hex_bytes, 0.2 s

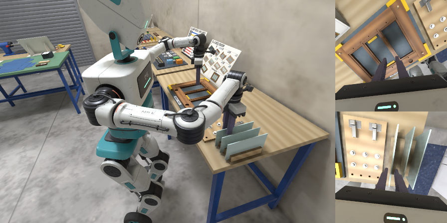R 241 547 588, 1 100 0, 27 0 -96, 24. L 164 495 1012, 0 100 0, -17 0 -99, 32. Base. Camera 629, -4 58 81, 100 7 0

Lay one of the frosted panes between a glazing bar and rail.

8008007F38018017E3FFF800800800800800800702800800800
